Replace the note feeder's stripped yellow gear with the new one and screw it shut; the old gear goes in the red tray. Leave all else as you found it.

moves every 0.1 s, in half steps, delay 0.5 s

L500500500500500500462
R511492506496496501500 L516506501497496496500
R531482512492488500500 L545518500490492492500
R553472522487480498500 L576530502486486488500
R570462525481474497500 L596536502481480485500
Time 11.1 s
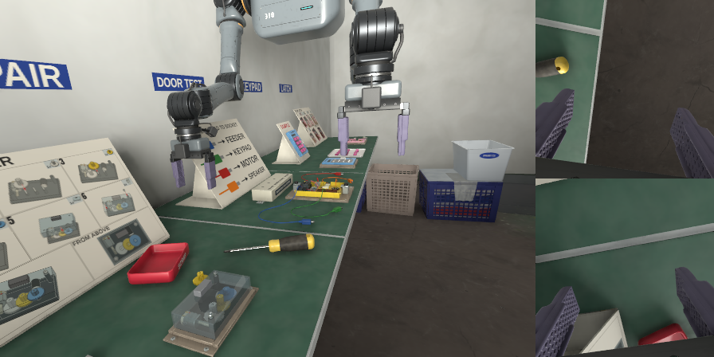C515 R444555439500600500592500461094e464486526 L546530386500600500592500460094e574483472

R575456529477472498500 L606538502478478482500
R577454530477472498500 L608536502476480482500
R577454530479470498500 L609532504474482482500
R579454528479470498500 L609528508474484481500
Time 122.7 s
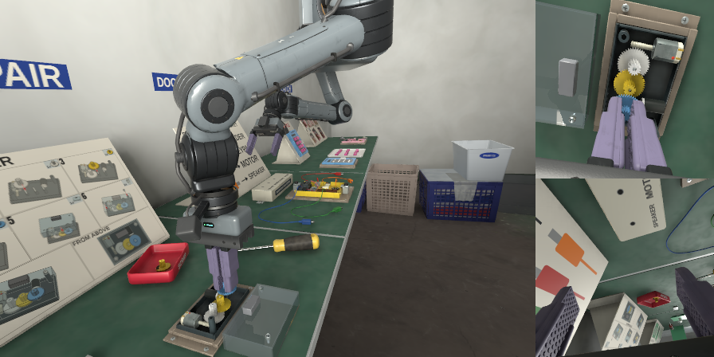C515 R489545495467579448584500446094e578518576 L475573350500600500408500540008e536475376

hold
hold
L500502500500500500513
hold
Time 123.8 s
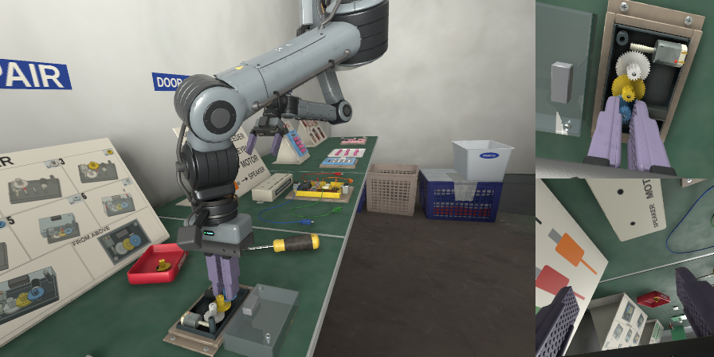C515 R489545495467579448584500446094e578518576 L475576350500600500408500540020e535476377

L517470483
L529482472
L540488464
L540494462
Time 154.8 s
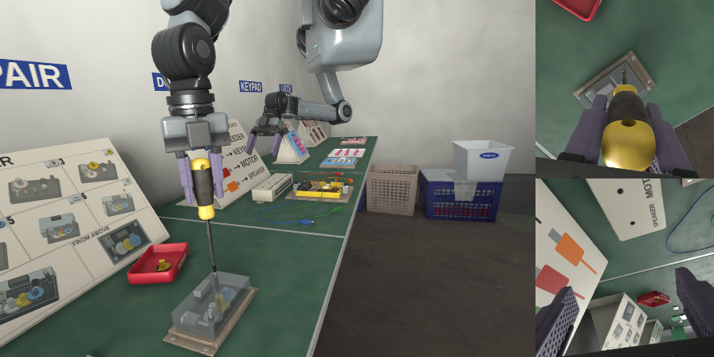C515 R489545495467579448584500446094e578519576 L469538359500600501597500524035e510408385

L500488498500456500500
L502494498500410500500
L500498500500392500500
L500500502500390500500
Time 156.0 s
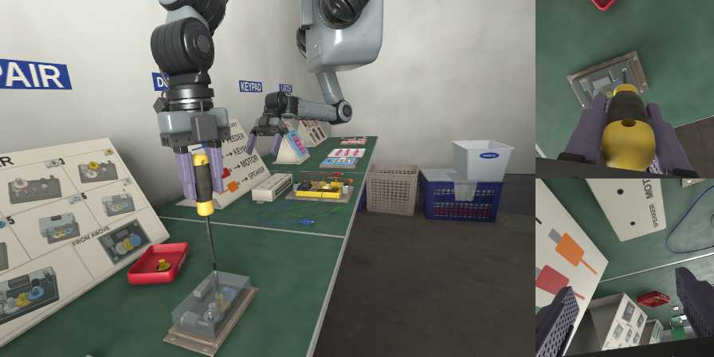C515 R489545495467579448584500446094e578519576 L469536359500600500575500567035e514408382

L500500500500388500500e514516489
L500500500500388500500
L498500500500390500500
L500500498500388500500
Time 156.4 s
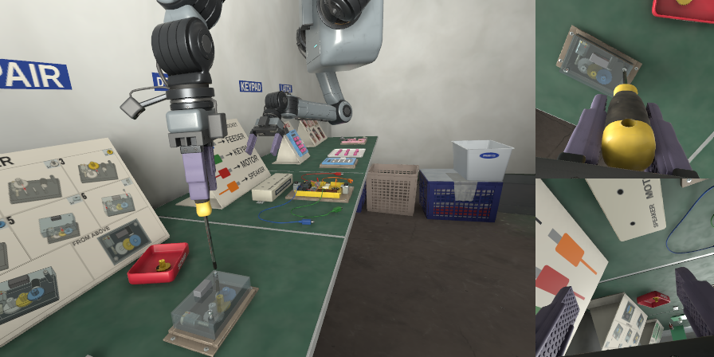C515 R489545495467579448584500446094e578519576 L469536359500600500498500600035e521413377

L500500500500388500500
L500500500500388500500
L500500500500388500500
L500500500500388500500
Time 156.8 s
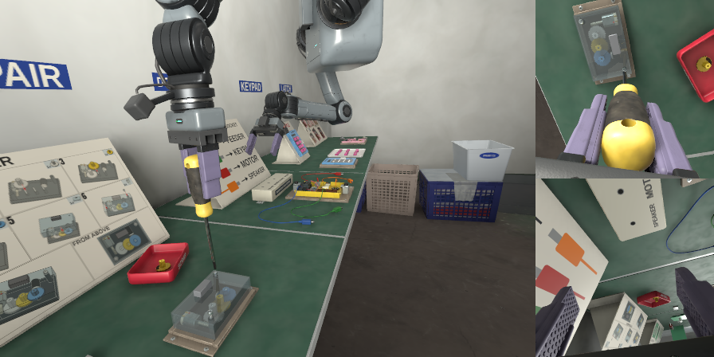C515 R489545495467579448584500446094e578519576 L469536359500600500423500564035e525418373

L500500500500390500500
L500500500500388500500
L500500500500388500500
L500500500500388500500
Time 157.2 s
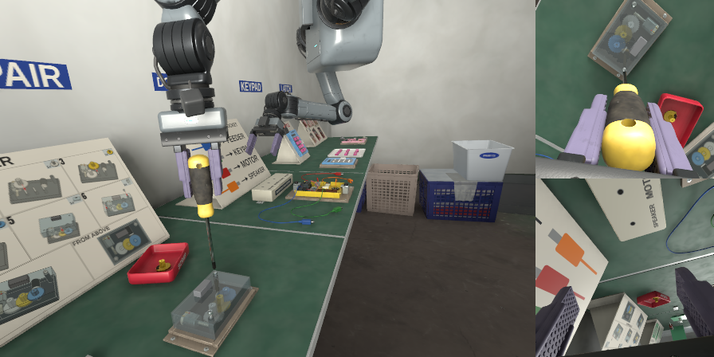C515 R489545495467579448584500446094e578519576 L469536359500600500401500483035e529423371

L500500500500388500500e500498500
L500500500502388500500
L498498500500388500500e494492503
L502500500500388500500
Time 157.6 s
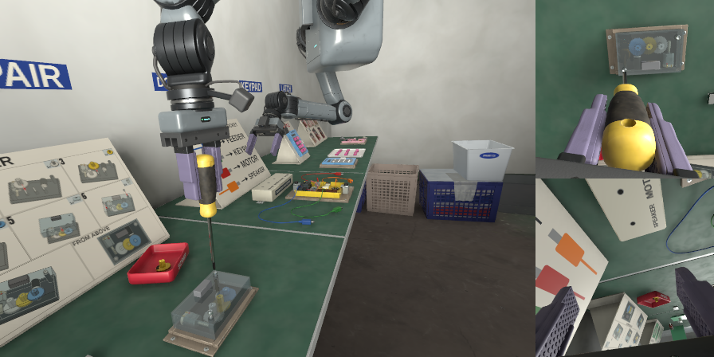C515 R489545495467579448584500446094e578519576 L469536359500600500449500414035e531427369

L498498500500390502500
L502500500500396500500
L500500500500434500500
hold
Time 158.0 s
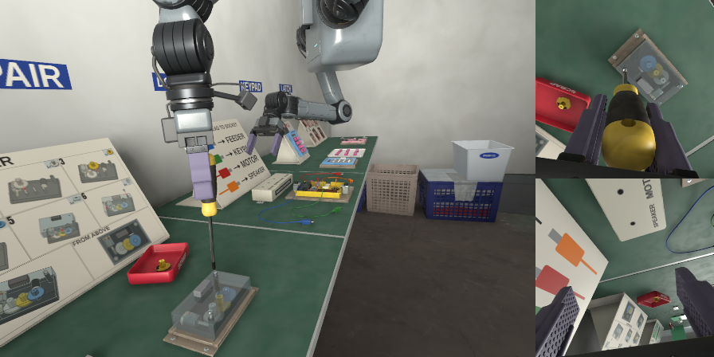C515 R489545495467579448584500446094e578518576 L469536359500600500532500405035e531428369

hold
L500500500500500500500
hold
hold
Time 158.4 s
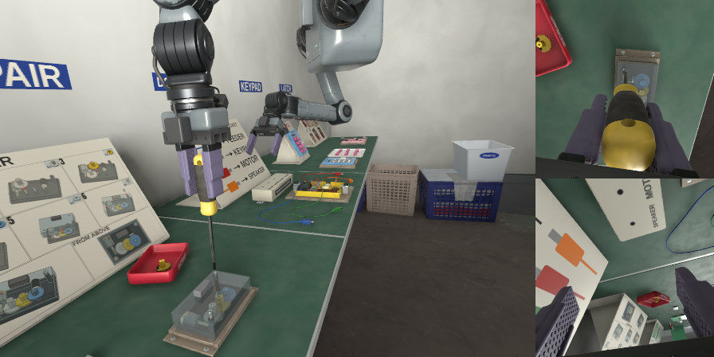C515 R489545495467579448584500446094e578519576 L469536359500600500589500455035e532429369

hold
L500502502
L500510502
L500518500500508500500
L500512500500548500500
L502508500500590500500
L502508500500608500500
L502508500500614500500
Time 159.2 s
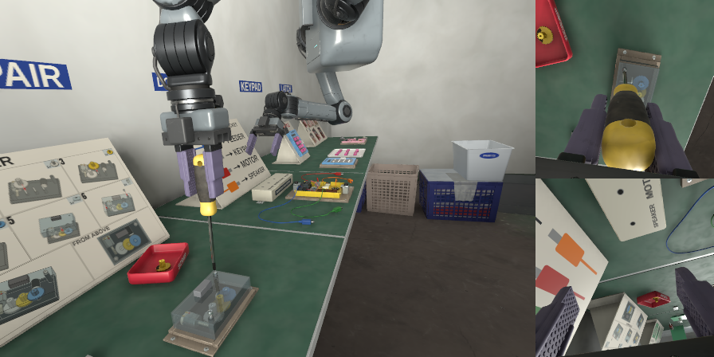C515 R489545495467579448584500446094e578519576 L469537359500600500591500459035e532430369

L502508500500614502500
L502508502500614502500
L500508502498614502500
L500508502498614500500
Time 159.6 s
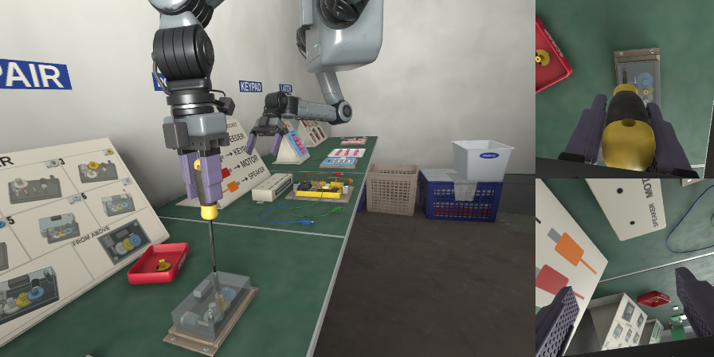C515 R489545495467579448584500446094e578519576 L469538359500600500571500430035e530428370

L500508502500614500500
L502508502500614500500
L502508502500614502500
L502508502500614502500
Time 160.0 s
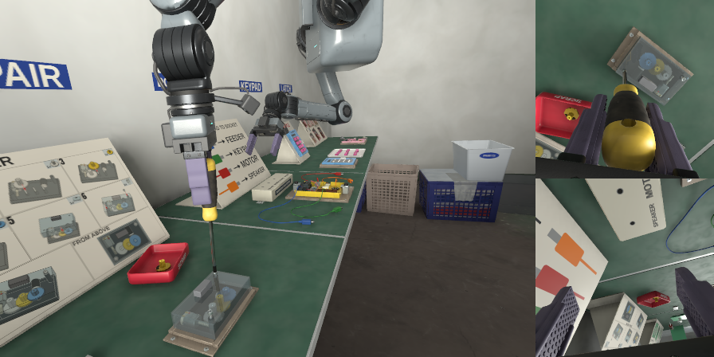C515 R489545495467579448584500446094e578519576 L469538359500600501493501400035e528424371

L500508502500614500500
L500508502500614500500
L502508502500614500500
L503508504500614500500e464478527
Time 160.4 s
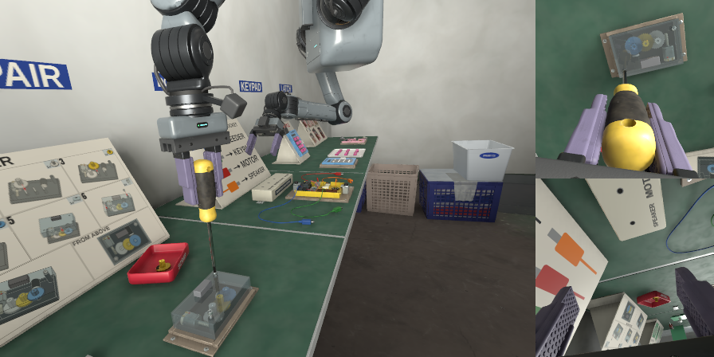C515 R489545495467579448584500446094e578519576 L468538359501600500420500441035e523419374

L503508504500614500500e461480530
L502508502500614500500e463486529
L504508501500614500500e477494519
L505508503498614500500e491500506
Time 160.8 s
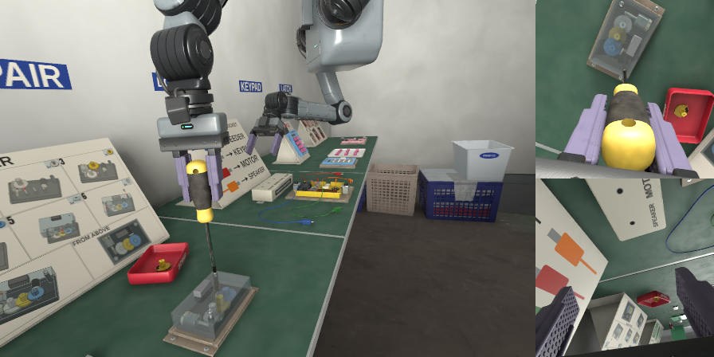C515 R488545495467579448584500446094e578519576 L468538359500600500403500523035e518413378

L504508501498614500500e498502500
L504508499500614500500e503506495
L504508499500614500500e503506495
L504508499500614500500e500506498
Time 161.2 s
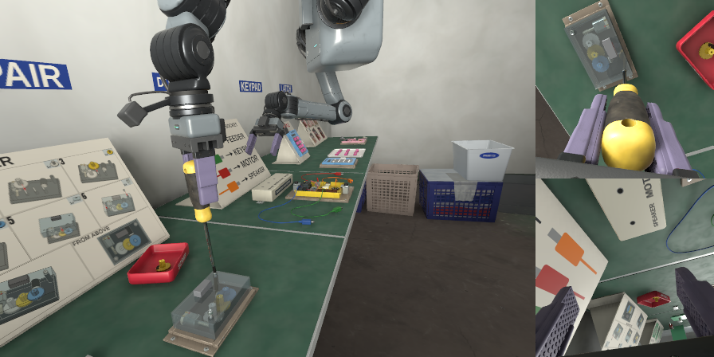C515 R488545495467579448584500446094e578519576 L468538359500600500454500589035e510408384

L504508499498614500500e496504501
L502508500498614500500e491502506
L502508500498614500500e477498517
L502508500498614500500
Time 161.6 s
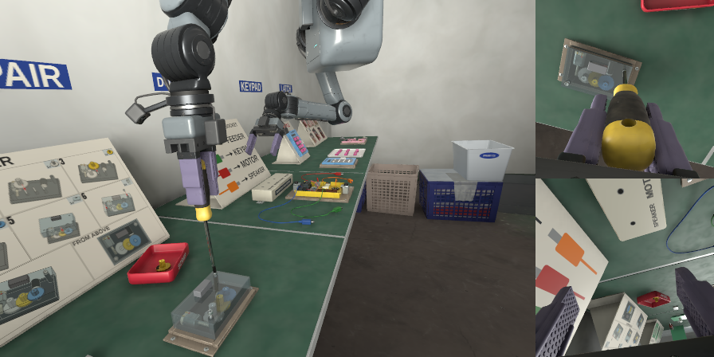C515 R488545495467579448584500446094e578519576 L468538359500600500538500593035e510408385

L502508500498614500500
L500506500498606500500
L500498500498566500500
L500488500498516500500e489490516
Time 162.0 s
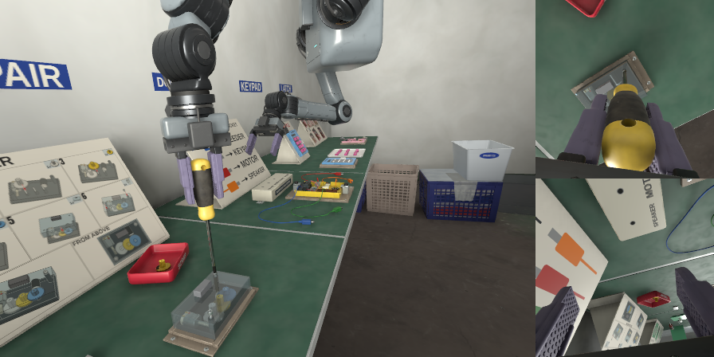C515 R489545495467579448584500446094e578519576 L468538359500600501595500531035e509408385

L500488498498456500500e522492486
L500494498500408500500e547502458
L502498500500388500500
L500498500500386500500
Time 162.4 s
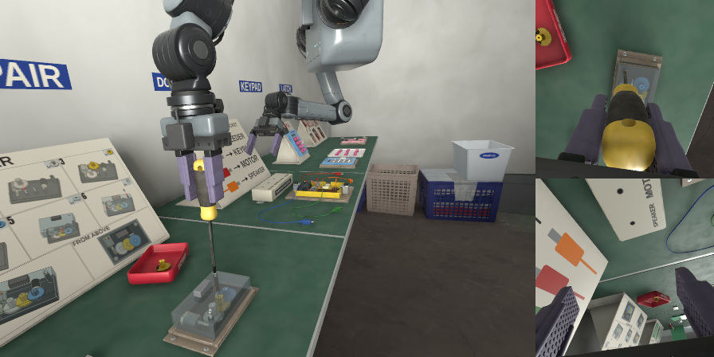C515 R489545495467579448584500446094e578519576 L469538359500600501587500450035e502406392

L498500502500386500500
L500500500500384500500
L500500500500384500500
L500500500500386500500
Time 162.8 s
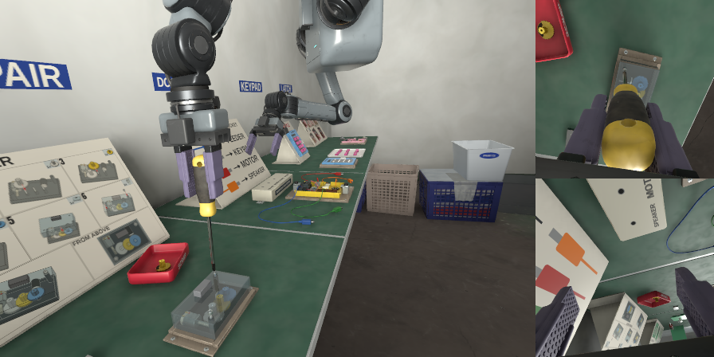C515 R489545495467579448584500446094e578519576 L469537359500600500597500474035e506405389

L500500500500386500500
L500500500500384500500
L500500500498384500500
L500500500498384500500
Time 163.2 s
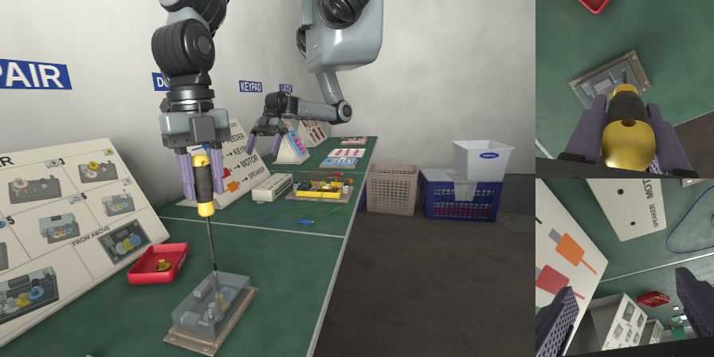C515 R489545496467579448584500446094e578519576 L469537359500600500581500559035e514408382

L498500500500386500500
L500500498500386500500
L500500498500384500500
L500500500500384500500
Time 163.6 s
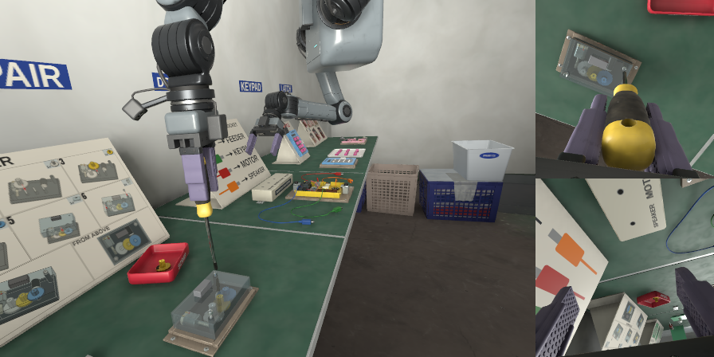C515 R489545495467579448584500446094e578519576 L469537359500600500506500600035e521414376

L500500500500384500500
L500500500500384500500
L500500500500384500500
L500500500500386500500
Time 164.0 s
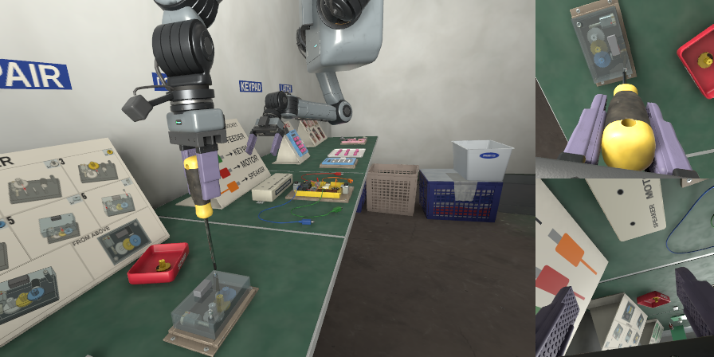C515 R489545495467579448584500446094e578519576 L469537359500600500426500568035e526420372

L500500500500386500500
L502500502500392500500e500500500
L500500500500434500500
L498498500500478500500
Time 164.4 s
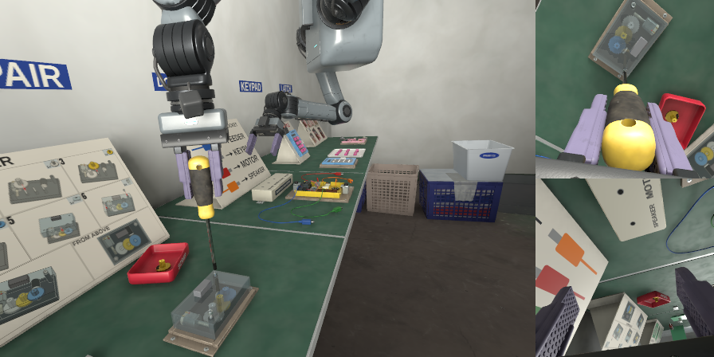C515 R489545495467579448584500446094e578519576 L469537359500600500401500485035e530425370

hold
hold
L500510500500500500500
L500520498500508500500
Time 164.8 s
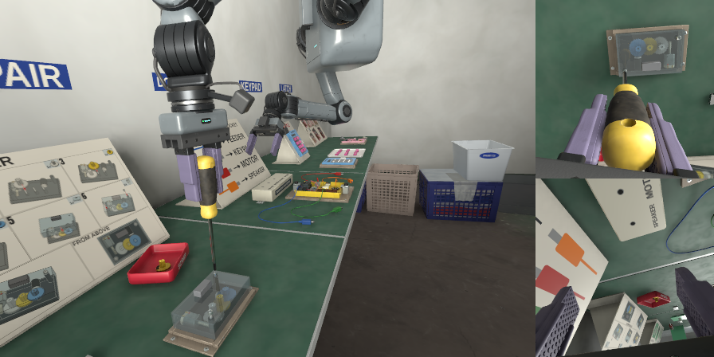C515 R489545495467579448584500446094e578519576 L469537359500600500447500415035e531427369

L500514498500548500500
L500508500500592500500
L500508502500614502500
L500508502500618502500
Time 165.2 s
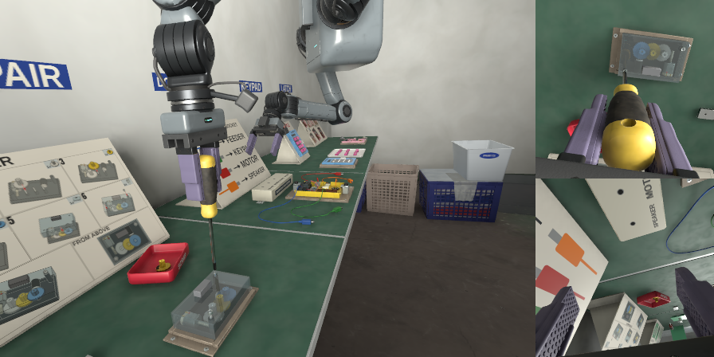C515 R489545495467579448584500446094e578519576 L469537359500600500456500410035e531427370

L500508502500618500500
L500508502500618500500
L502508502500618502500
L503508504500618502500e486482511
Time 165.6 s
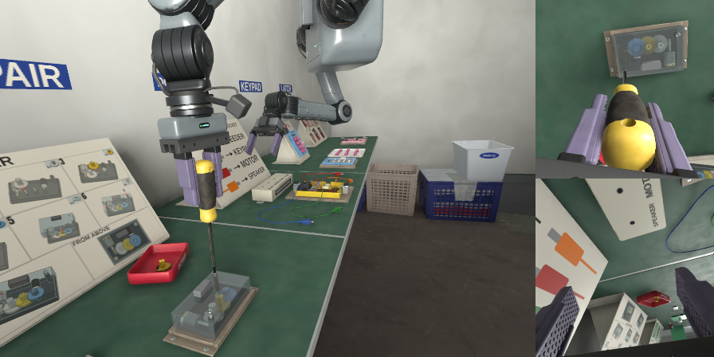C515 R489545495467579448584500446094e578519576 L468538359501600500427501432035e528425371

L503508504500618500500e480482514
L502508502500616500500e473478519
L504508501500616500500e470476522
L505508503498618500500e468476524
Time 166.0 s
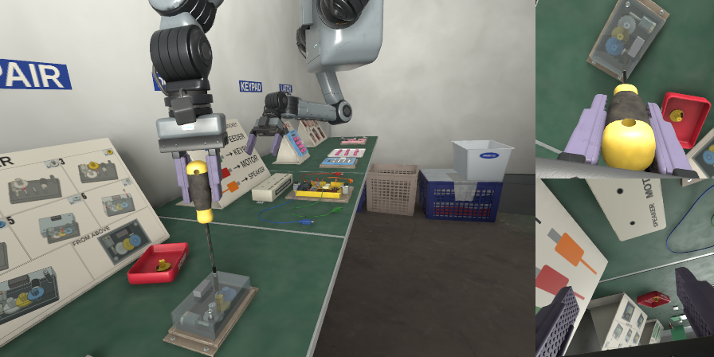C515 R488545495467579448584500446094e578519576 L468538359501600500401501514035e524420373

L504508501498618500500e464480527
L504508501500618498500
L506508499498618498500
L506508499498610500500
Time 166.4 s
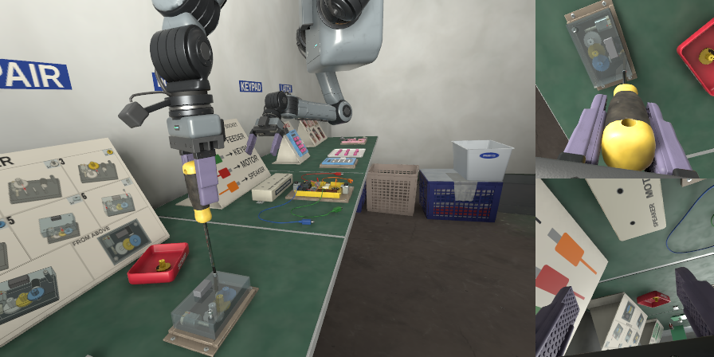C515 R488545495467579448584500446094e578519576 L468538359500600500449500586035e519415377

L506508499498570500500e482498514
Le493504503
L504508497498508498500
hold
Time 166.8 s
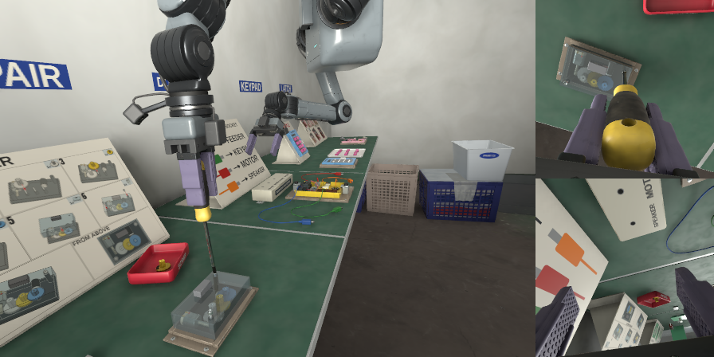C515 R489545495467579448584500446094e578519576 L468538359500600501534499594035e512409383

hold
L504506499496488501500
L504502499496474499500
L504490497498480498500
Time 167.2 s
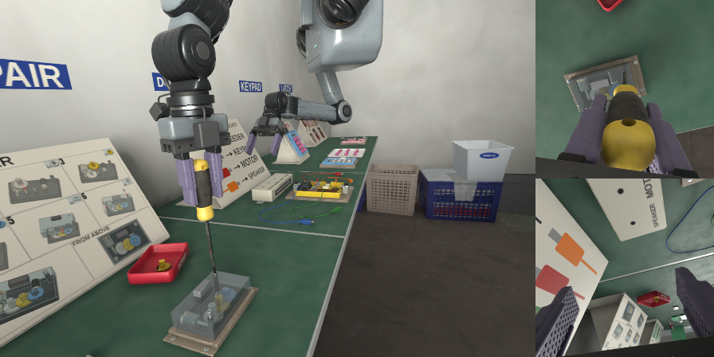C515 R488545495467579448584500446094e578519576 L468538359499600501576500565035e509408386

L503476495498484500500
L502470487498452500500
L500474478500412500500
L502486469502392500500
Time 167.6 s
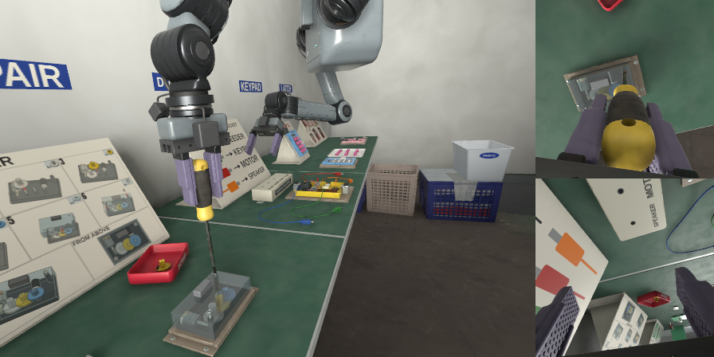C515 R488545495467579448584500446094e578519576 L468538359500600501574500567035e509408386

L503496463500388500500
L503500461500390500500
L502500459500390500500
L504500458500390500500
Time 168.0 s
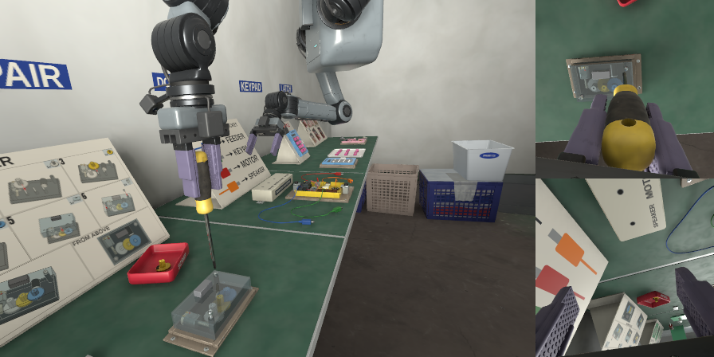C515 R489545495467579448584500446094e578519576 L469534358500600499555501583035e513405384

L504500458500390500500
L505500460500390500500
L505500460498390500500
L505500460498390498500
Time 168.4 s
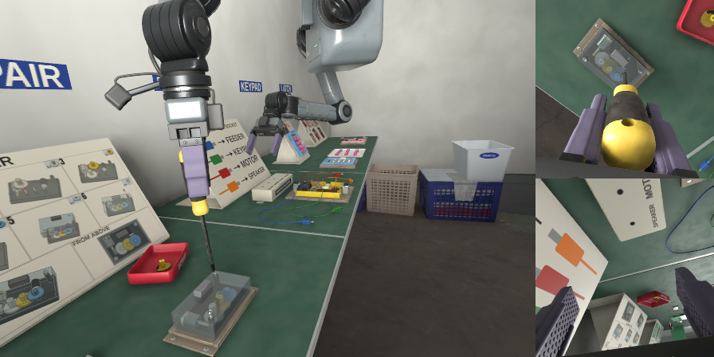C515 R489545495467579448584500446094e578519576 L469533351500600500475500597035e520411378

L505502464500390500500
L503510475500388500500
L504516487500388500500
L499510496500390500500
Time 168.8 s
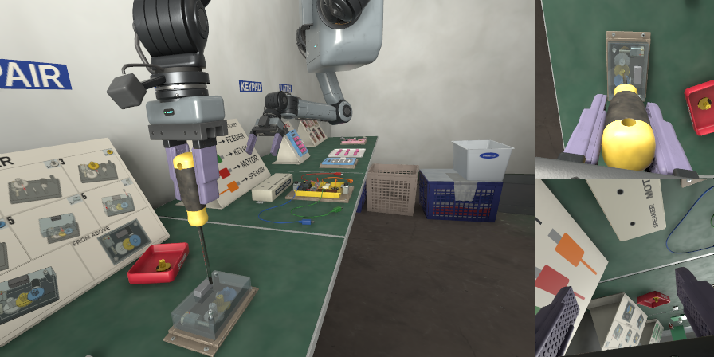C515 R489545495467579448584500446094e578519576 L470533341500600501411499545035e525419373

L500504500500390500500e500502500
L500500500500390500500
L498498500500398500500e500498500
L502500500500436500500
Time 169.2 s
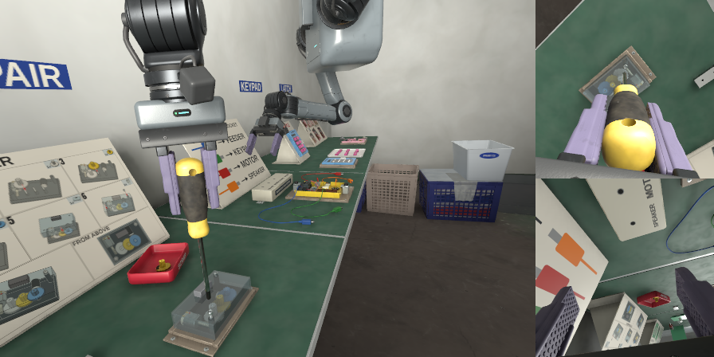C515 R489545495467579448584500446094e578519576 L471534334500600500408500462035e526425371

L498498500500478500500
hold
hold
L502504500500486500500
